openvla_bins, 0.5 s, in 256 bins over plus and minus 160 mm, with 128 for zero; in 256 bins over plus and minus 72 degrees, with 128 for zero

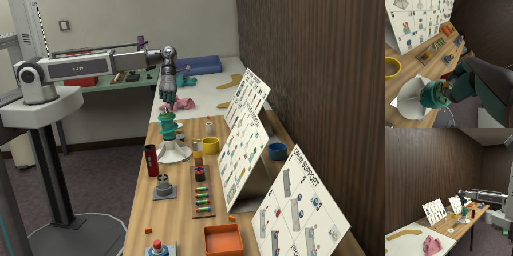R -91 -95 1776, -5 92 38, 5 38 -92, 1, tips 15 33 122, 16 65 123, 6 33 75, -8 29 67, -17 31 60. Base. Camera 1555, -10 -92 -37

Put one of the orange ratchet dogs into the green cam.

129 135 131 128 129 129 0 128 128 128 128 128 128 128 128 128 128 128 128 128 128 128 128 128 128
